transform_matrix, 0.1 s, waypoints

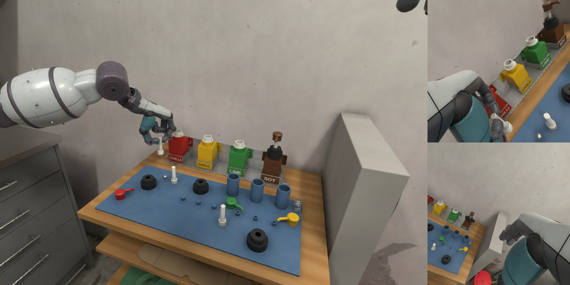R 520 -330 509, 0 0 -100, 100 0 0, 119, tips 21 -14 152, 30 130 154, 6 130 155. L 802 207 119, 1 0 -100, -96 26 -1, 0, tips 24 -43 132, 28 -70 135, 9 -54 80. Camera 255 -270 472, 80 40 -44, 46 -89 2
right matrix: 0.000 1.000 0.001 0.520 1.000 0.000 0.002 -0.330 0.002 0.001 -1.000 0.509; gripper: 0.119; thumb: 0.021 -0.014 0.152; index: 0.030 0.130 0.154; middle: 0.006 0.130 0.155
left matrix: -0.264 -0.964 0.010 0.802 -0.964 0.264 -0.003 0.207 0.000 -0.010 -1.000 0.119; gripper: 0.000; thumb: 0.024 -0.043 0.132; index: 0.028 -0.070 0.135; middle: 0.009 -0.054 0.080

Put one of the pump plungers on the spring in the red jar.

right matrix: 0.000 1.000 0.000 0.521 1.000 0.000 0.000 -0.330 0.000 0.000 -1.000 0.509
left matrix: -0.272 -0.962 0.001 0.842 -0.962 0.272 -0.001 0.207 0.001 -0.001 -1.000 0.154; gripper: 0.001; thumb: 0.025 -0.047 0.131; index: 0.028 -0.066 0.133; middle: 0.009 -0.056 0.079
